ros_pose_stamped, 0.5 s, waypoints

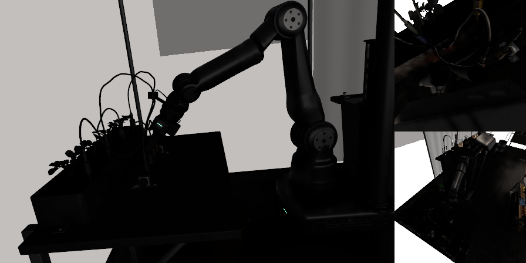R 582 47 86, 62 -13 -77, -21 -98 0, 22. Base. Camera 379 865 348, 6 -96 -27, -99 -3 -11
pose: {position: {x: 0.5817, y: 0.0466, z: 0.0862}, orientation: {x: 0.937, y: -0.099, z: 0.334, w: 0.034}}
gripper: {position: 0.0224}
base: {forward: 0.0000, left: 0.0000, turn_left: 0.000}

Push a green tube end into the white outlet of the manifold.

pose: {position: {x: 0.5530, y: 0.0502, z: 0.0955}, orientation: {x: 0.937, y: -0.099, z: 0.334, w: 0.036}}
gripper: {position: 0.0268}
base: {forward: -0.0001, left: 0.0000, turn_left: 0.000}
